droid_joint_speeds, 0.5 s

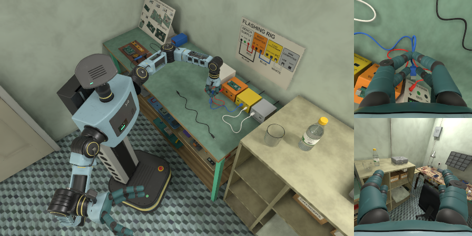R joints 20 56 44 121 -98 75 -100, 456 -410 472, 96 28 -7, 29 -94 18, 112, tips 19 -66 131, 19 66 131, -19 66 131, -19 -66 131. L joints 49 81 -47 94 90 -93 13, 434 460 93, 0 -9 -100, -100 -5 1, 0, tips 19 4 131, 19 -6 132, -19 -12 130, -19 13 130. Torso joints 655. Base. Camera 686 -510 1157, -29 53 -80, 92 39 -7

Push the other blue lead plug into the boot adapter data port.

[0.00, 0.00, 0.01, 0.00, 0.00, 0.00, 0.00, 0.00, 0.000, 0.000, 0.000, 0.000, 0.000, 0.000, 0.000, 0.000, 0.000, 0.000, 0.000, 0.000, 0.30, -0.52, -0.17, -0.71, -0.28, -0.09, -1.01, 1.00, 0.000, 0.000, 0.000, 0.000, 0.000, 0.000, 0.000, 0.000, 0.000, 0.000, 0.000, 0.000, 0.000, 0.000, 0.000, 0.000]
